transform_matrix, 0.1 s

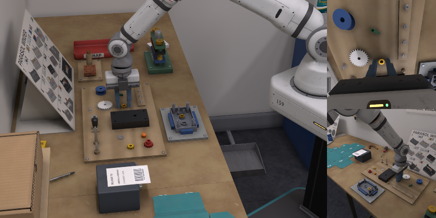R 481 -463 18, -1 0 -100, -88 47 1, 26. Base. Camera 1316 889 1020, -50 -67 -54, -80 60 0
matrix: -0.472 -0.881 -0.009 0.481 -0.881 0.472 0.004 -0.463 0.001 0.010 -1.000 0.018; gripper: 0.026
base: 0.000 0.000 0.000

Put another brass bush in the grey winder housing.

matrix: -0.473 -0.881 -0.009 0.480 -0.881 0.472 0.003 -0.463 0.001 0.009 -1.000 0.018; gripper: 0.022
